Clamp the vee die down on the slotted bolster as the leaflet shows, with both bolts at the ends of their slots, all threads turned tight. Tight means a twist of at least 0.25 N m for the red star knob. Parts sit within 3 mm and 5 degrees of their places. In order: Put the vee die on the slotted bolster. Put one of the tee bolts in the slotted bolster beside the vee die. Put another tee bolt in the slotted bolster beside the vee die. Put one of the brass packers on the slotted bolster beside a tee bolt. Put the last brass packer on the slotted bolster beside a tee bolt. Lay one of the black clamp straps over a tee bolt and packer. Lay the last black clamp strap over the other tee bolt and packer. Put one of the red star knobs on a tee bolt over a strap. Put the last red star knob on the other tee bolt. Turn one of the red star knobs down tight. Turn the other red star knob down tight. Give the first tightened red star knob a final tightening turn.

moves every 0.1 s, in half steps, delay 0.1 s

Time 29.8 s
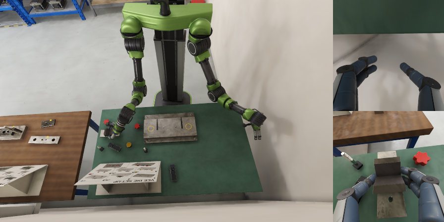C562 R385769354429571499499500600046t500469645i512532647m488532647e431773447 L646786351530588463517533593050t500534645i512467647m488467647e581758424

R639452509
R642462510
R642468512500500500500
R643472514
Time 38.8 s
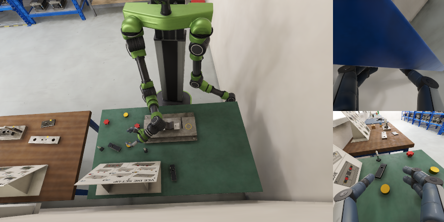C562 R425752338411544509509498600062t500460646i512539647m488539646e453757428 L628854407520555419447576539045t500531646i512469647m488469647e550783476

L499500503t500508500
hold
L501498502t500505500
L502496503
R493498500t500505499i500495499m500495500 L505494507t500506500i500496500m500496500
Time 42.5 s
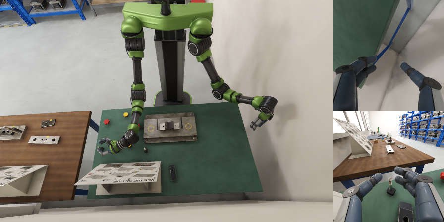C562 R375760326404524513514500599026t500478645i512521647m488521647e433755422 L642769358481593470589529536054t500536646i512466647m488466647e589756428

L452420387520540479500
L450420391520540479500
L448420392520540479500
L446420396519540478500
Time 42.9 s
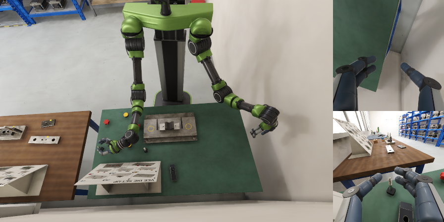C562 R375760326404524513514500599026t500478645i512521647m488521647e433755423 L635757340487598485597516517054t500536646i512466647m488466647e587743412

L449424404517536479500
L452432416514534481500
L462444434511526485500
L470458453509520489500
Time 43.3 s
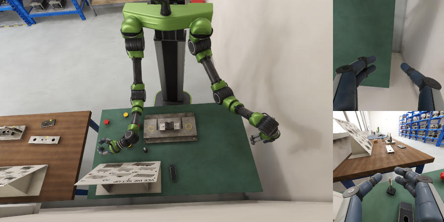C562 R375760326404524513514500599026t500478645i512521647m488521647e433755423 L628746324496600497600504497054t500536646i512466647m488466647e581728400

L481474472504512492500
hold
hold
hold
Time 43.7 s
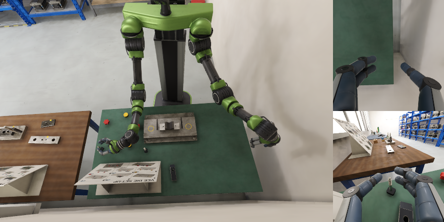C562 R375760326404524513514500599026t500478645i512521647m488521647e434755423 L625742319500600500600500490054t500536646i512466647m488466647e578720395

L498498504500500500500
hold
hold
hold
R497500502 L498496504
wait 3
R492516506
R483532507
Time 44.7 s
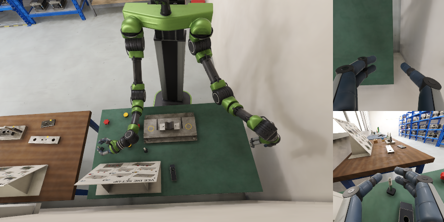C562 R375760326404524513514500599026t500478645i512521647m488521647e433755423 L625742319500600500600500490054t500536646i512466647m488466647e578720395

R475548510
R472550509
R474546508
R480536506
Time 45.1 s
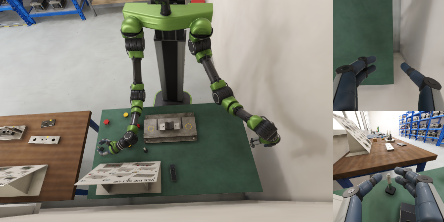C562 R372767327404524514514500599026t500478645i512521647m488521647e432756424 L625742319500600500600500490054t500536646i512466647m488466647e578720395

R488524503
hold
hold
hold
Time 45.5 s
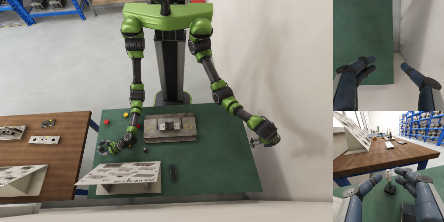C562 R370771327404524513514500599026t500478645i512521647m488521647e431756424 L625742319500600500600500490054t500536646i512466647m488466647e578720395

R498498504
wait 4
Rt500505500i500495500m500495500
R498498504
Rt500505500i500494500m500495500
Rt500505500i500494500m500494500
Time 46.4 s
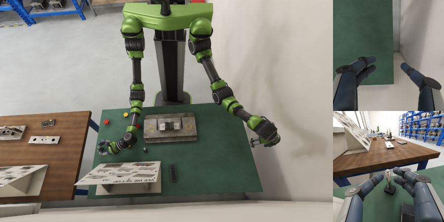C562 R370771327404524513514500599019t500482645i512517647m488518647e431756424 L625742319500600500600500490054t500536646i512466647m488466647e578720395

R497498502t500505500i500494500m500495500
Rt500505500i500494500m500494500
Rt500505500i500494500m500494500
Rt500505500i500494500m500494500
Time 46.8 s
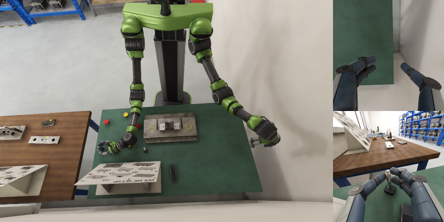C562 R370771327404524513514500599008t500487646i512511647m488512647e431756424 L625742319500600500600500490054t500536646i512466647m488466647e578720395

Rt500502499i500498499m500498499
Rt500506497i500495497m500496497
Rt500510495i500492496m500493496
Rt500511495m500492496
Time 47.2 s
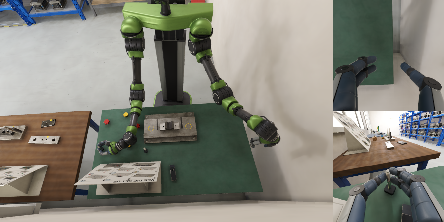C562 R369771327404524513514500599005t500488645i512510647m488511647e431756424 L625742319500600500600500490054t500536646i512466647m488466647e578720395

Ri500491497m500491497
Ri500491496
hold
hold
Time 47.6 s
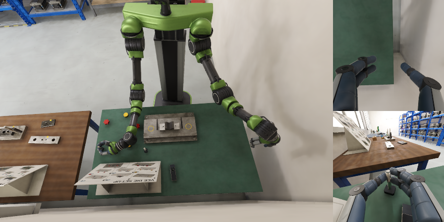C562 R370771327404524513514500599004t500489645i512509647m488510647e431756424 L625742319500600500600500490054t500536646i512466647m488466647e578720395

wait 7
R498496504
R501476504
R507452507
R537430516498496501500
